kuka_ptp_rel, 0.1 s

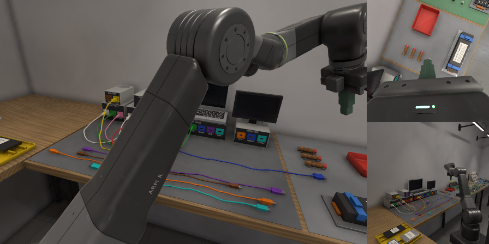R joints 20 45 30 -11 82 25, 698 -348 234, 30 -32 -90, -72 -69 0, 0. Torso joints 312. Base. Camera 27 -227 392, 79 46 -40, 53 -85 6

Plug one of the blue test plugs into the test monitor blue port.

PTP_REL {A1 0.07, A2 0.13, A3 -0.20, A4 0.21, A5 0.27, A6 -0.20}
GRIP(27.0)
